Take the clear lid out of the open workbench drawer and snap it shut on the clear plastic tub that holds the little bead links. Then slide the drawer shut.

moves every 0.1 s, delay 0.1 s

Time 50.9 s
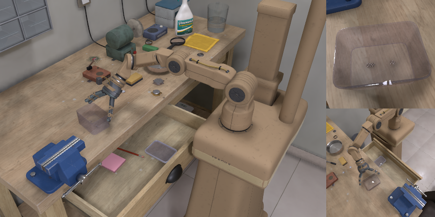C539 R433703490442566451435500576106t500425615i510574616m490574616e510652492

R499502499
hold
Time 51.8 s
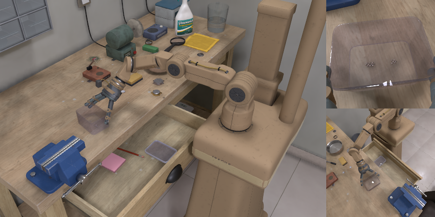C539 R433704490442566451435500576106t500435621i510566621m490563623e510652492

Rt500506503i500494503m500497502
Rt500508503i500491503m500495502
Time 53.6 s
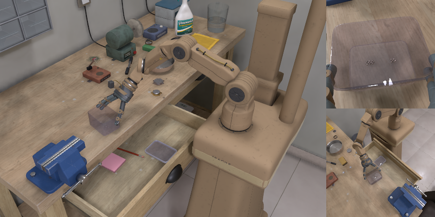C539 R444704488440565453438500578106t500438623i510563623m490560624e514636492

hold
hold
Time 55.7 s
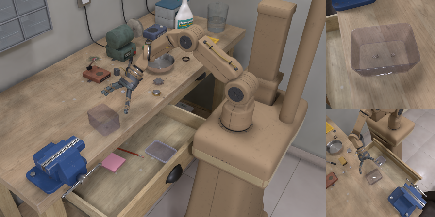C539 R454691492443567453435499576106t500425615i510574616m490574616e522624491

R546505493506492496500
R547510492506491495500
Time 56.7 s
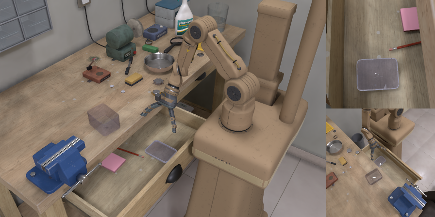C539 R492717486460580456419492558106t500425615i510574616m490584609e528622496

R496499501499500499500m500489507
Rm500488508
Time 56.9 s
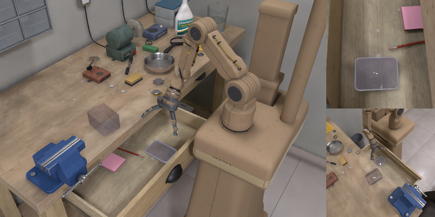C539 R492716486460580456419490557106t500425615i510574616m490580612e528622496

Rm500489507
Rm500489507
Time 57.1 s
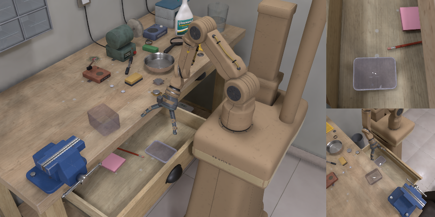C539 R492716486460580456419491558106t500425615i510574616m490579613e528621496

R499502498498501498500m500488507
R499501498m500487508
R499500498m500486508
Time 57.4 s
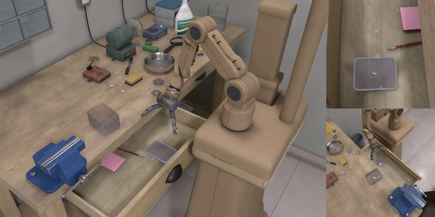C539 R492716486459580456419491558106t500425615i510574616m490579613e528621496

R499500499m500485508
R499499499m500485508
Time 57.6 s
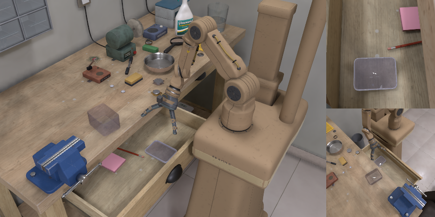C539 R492716486460580456419491558106t500425615i510574616m490578614e529621496

R499499498m500485508
R500500497m500486507
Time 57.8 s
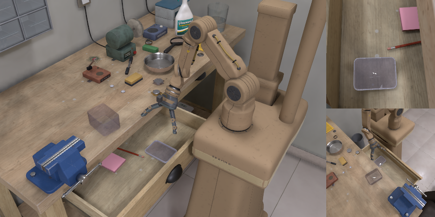C539 R492715487460580456419492558106t500425615i510574616m490576615e529621496

R505500494498500498500m500486507
R509502491498500497500
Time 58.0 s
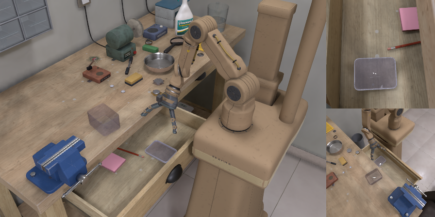C539 R492715486460580456419492558106t500425615i510574616m490575616e529620496

R507512493499500497500m500496502
R504522496499500498500m500507496
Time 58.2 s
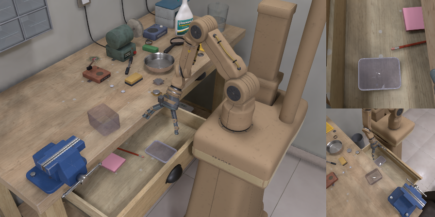C539 R494716484461580455419494559106t500425615i510574616m490564621e528622496

R501531498499500498500m500510495
R499535500m500508496
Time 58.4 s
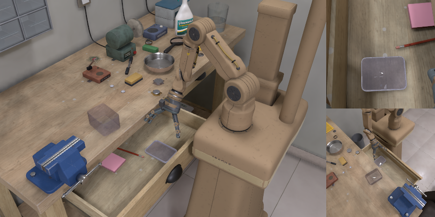C539 R495722484462580454419496559106t500425615i510574616m490568619e526627499

R497534501
R497530502
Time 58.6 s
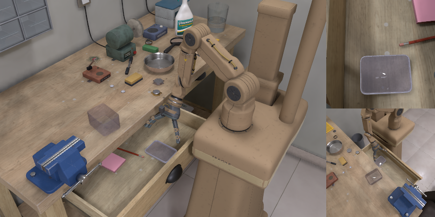C539 R495730484463580453419497559106t500425615i510574616m490573617e523634502

R497524502
R497517502
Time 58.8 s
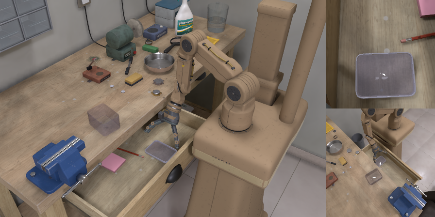C539 R494737484463580453419497558106t500425615i510574616m490574617e522640503

R498508501
R499502500
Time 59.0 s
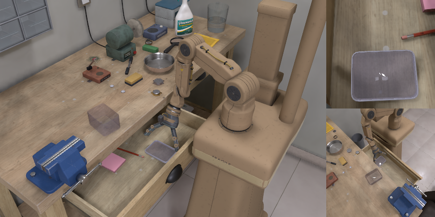C539 R494740485463581454419497558106t500425615i510574616m490574617e521642503

hold
hold
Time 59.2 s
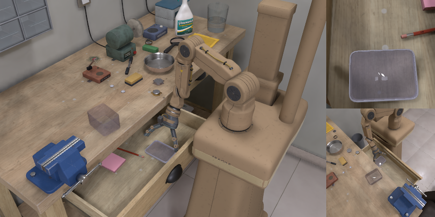C539 R494740485463581454419497559106t500425615i510574616m490574617e521642503

R499507501
R499515503501500500500
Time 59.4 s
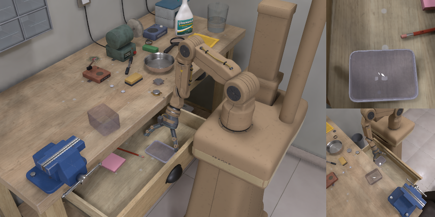C539 R493741485463581454419497559106t500425615i510574616m490574616e521643504

R499520503
R499522503501500500500
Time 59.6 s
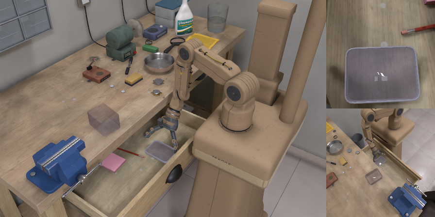C539 R493746486463581454419496559106t500425615i510574616m490574616e521647505

R499518501
R500513500
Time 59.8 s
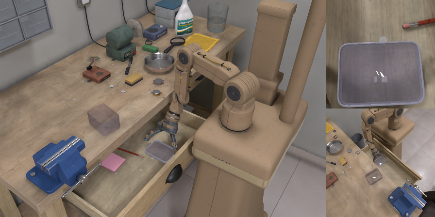C539 R493750486463581454419496558106t500425615i510574616m490574616e520652505

R500507500
hold
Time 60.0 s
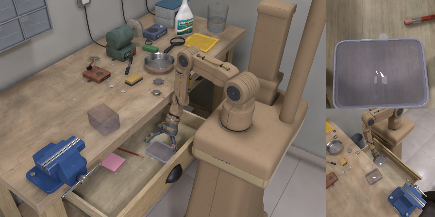C539 R493752487463581455419496558106t500425615i510574616m490574616e520653505

hold
Rt500508505i500498502m500497502
Rt500513507i500492505m500491505
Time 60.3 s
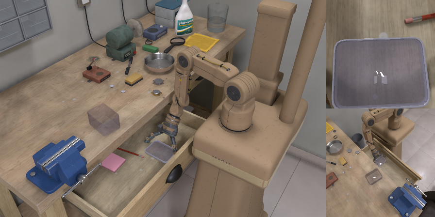C539 R493752487463581455419496559106t500426616i510574616m490573617e520653505

Rt500516506i500488507m500488506
Rt500512503i500488506m500488505
